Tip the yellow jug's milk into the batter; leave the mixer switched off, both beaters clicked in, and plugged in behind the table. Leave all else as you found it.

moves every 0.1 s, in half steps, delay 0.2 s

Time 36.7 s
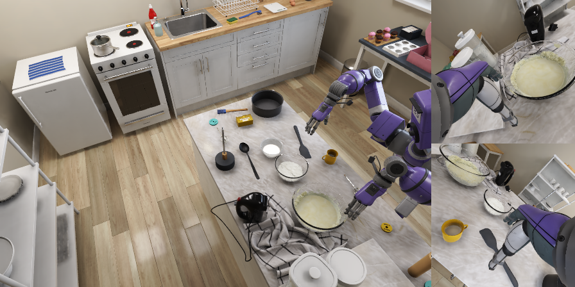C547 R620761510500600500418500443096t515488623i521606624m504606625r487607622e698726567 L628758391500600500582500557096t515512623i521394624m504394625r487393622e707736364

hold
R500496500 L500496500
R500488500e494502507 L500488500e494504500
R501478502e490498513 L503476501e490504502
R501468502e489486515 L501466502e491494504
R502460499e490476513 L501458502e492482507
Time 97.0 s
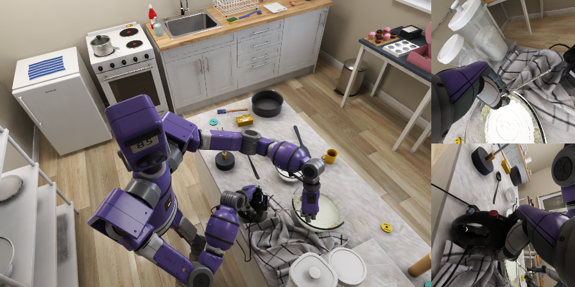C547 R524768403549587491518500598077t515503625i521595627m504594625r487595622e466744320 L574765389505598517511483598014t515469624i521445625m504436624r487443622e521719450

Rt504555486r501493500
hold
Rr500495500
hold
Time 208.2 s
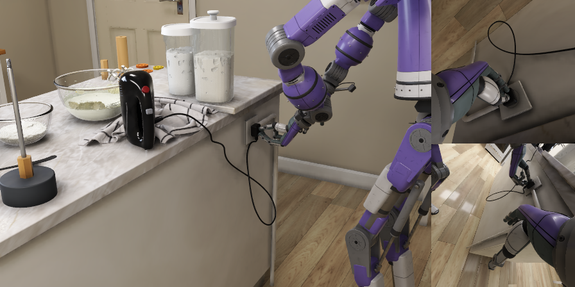C521 R589665718487598512429500429096t516488623i521606624m504606625r487607622e647555721 L537649664414501550495400493003t515462624i524444625m506444625r490460566e546568607

L530492481t500518500i502471500m500477500
L547488471t503514500i499483498m500486499
L551480470t504507500i498499498m500496499
L549474472i498507500m500502500e502502494
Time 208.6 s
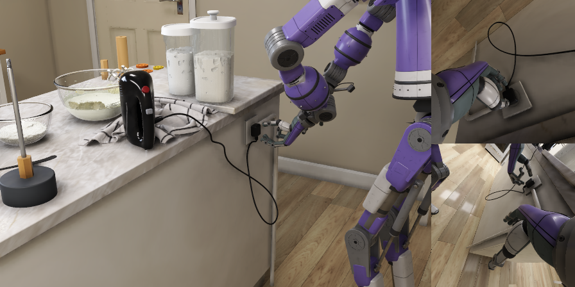C521 R588665718488599512429500429096t516488623i521606624m504606625r487607622e647555721 L542647660414500550496400493043t513478624i525418626m506423625r490460566e546569605

L545470472i500508500e501500496
L544470474e505508483
L546470473499500502500i500502500e508516471
L544472474
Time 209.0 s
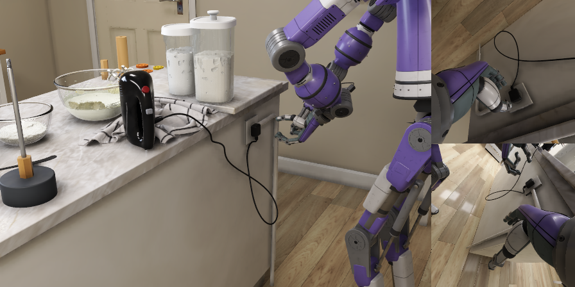C521 R588665718488598512429500429096t516488623i521606624m504606625r487607622e647555721 L553642654414501550495400493040t515481624i524425625m506425625r490460566e546570602

L527482484
hold
hold
hold
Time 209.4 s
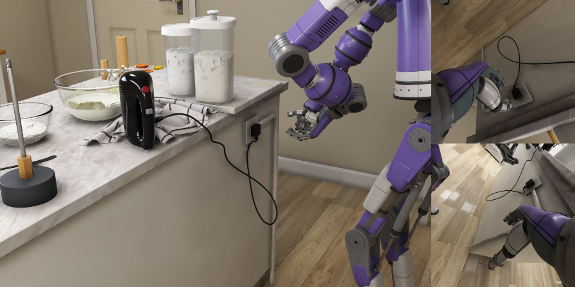C521 R589665718488598512429500429096t516488623i521606624m504606625r487607622e647555721 L559638651414500550496400494040t515481624i524426625m506425625r490460566e548572600

hold
hold
hold
hold
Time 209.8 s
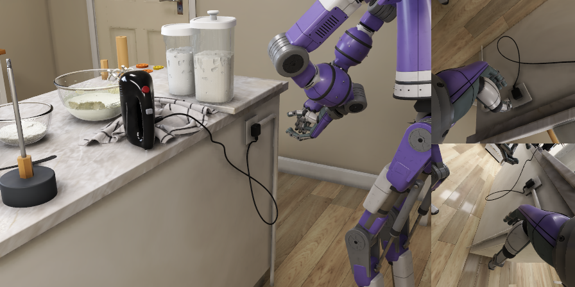C521 R589665718488598512429500429096t516488623i521606624m504606625r487607622e647555721 L559638651414500550496400494040t515481624i524426625m506425625r490460566e548572600

hold
hold
hold
hold
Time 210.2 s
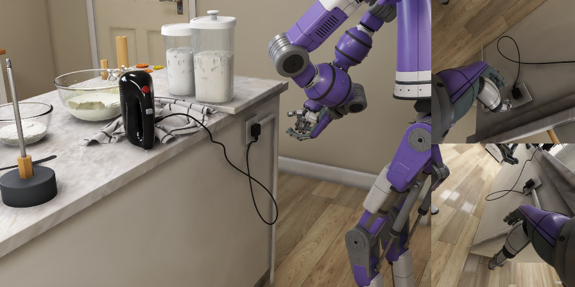C521 R589665718488598512429500429096t516488623i521606624m504606625r487607622e647555721 L559638651414500550496400494040t515481624i524426625m506425625r490460566e548572600

hold
hold
hold
hold
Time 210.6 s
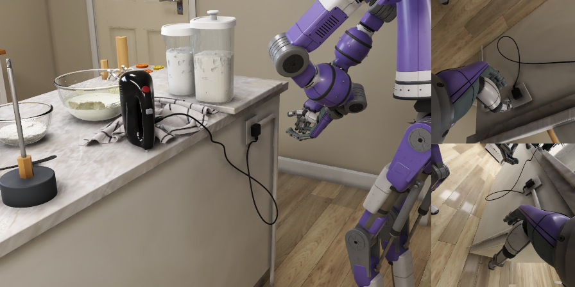C521 R589665718488598512429500429096t516488623i521606624m504606625r487607622e647555721 L559638651414500550496400493040t515481624i524426625m506425625r490460566e548572600

hold
hold
hold
hold
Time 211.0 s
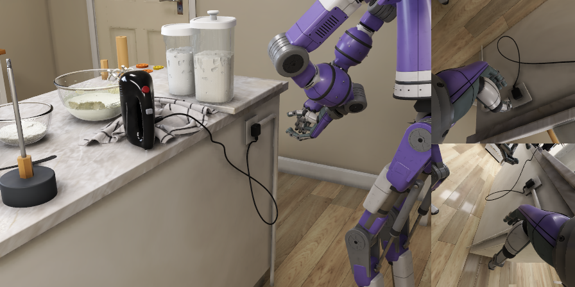C521 R589665718488598512429500429096t516488623i521606624m504606625r487607622e647555721 L559638651414500550496400493040t515481624i524426625m506425625r490460566e548572600

hold
hold
hold
hold
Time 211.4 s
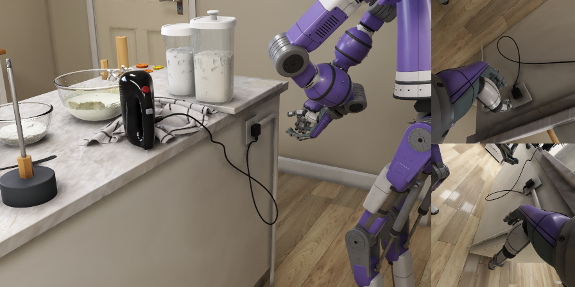C521 R589665718488598512429500429096t516488623i521606624m504606625r487607622e647555721 L559638651414500550496400493040t515481624i524426625m506425625r490460566e548572600

hold
hold
hold
hold
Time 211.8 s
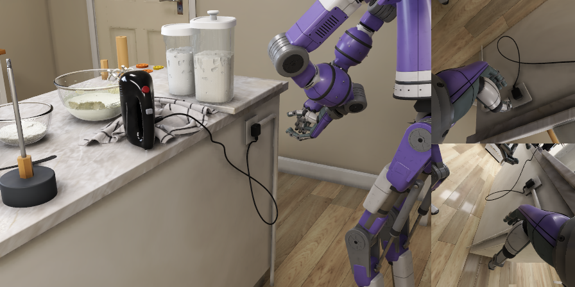C521 R589665718488598512429500429096t516488623i521606624m504606625r487607622e647555721 L559638651414500550496400493040t515481624i524426625m506425625r490460566e548572600

hold
hold
hold
hold
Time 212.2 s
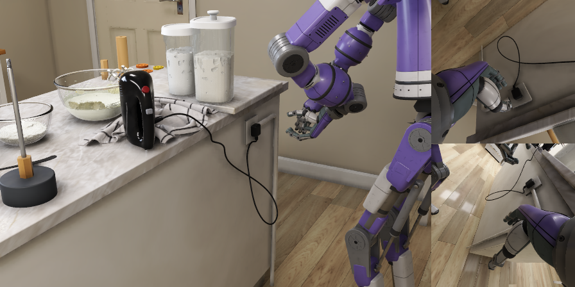C521 R589665718488598512429500429096t516488623i521606624m504606625r487607622e647555721 L559638651414500550496400493040t515481624i524426625m506425625r490460566e548572600

hold
hold
hold
hold
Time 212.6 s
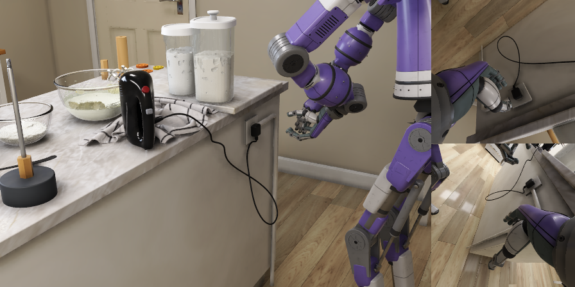C521 R588665718488598512429500429096t516488623i521606624m504606625r487607622e647555721 L559638651414500550496400493040t515481624i524426625m506425625r490460566e548572600

hold
hold
hold
hold
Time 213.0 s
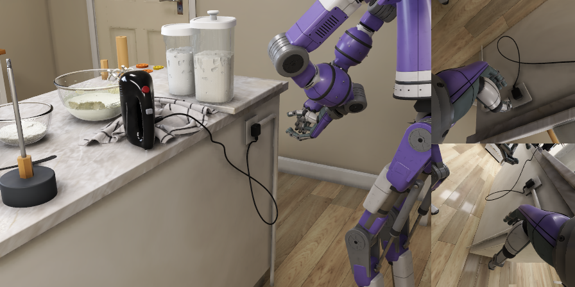C521 R588665718488598512429500429096t516488623i521606624m504606625r487607622e647555721 L559638651414500550496400493040t515481624i524426625m506425625r490460566e548572600

hold
hold
hold
hold
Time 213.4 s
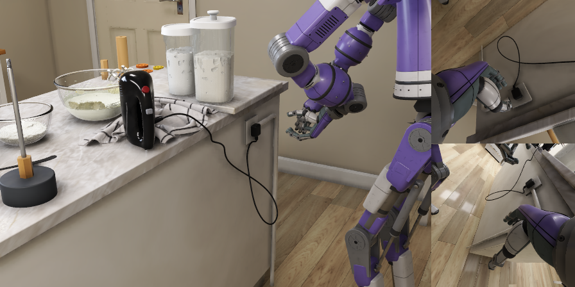C521 R588665718488598512429500429096t516488623i521606624m504606625r487607622e647555721 L559638651414500550496400493040t515481624i524426625m506425625r490460566e548572600

hold
hold
hold
hold
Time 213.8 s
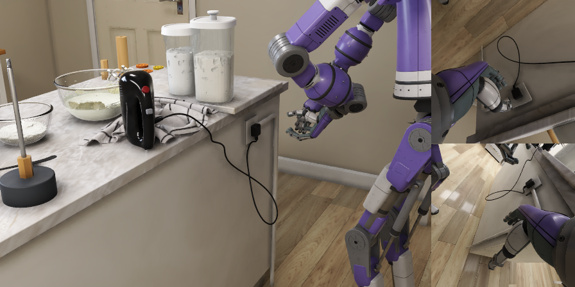C521 R588665718488598512429500429096t516488623i521606624m504606625r487607622e647555721 L559638651414500550496400493040t515481624i524426625m506425625r490460566e548572600

done
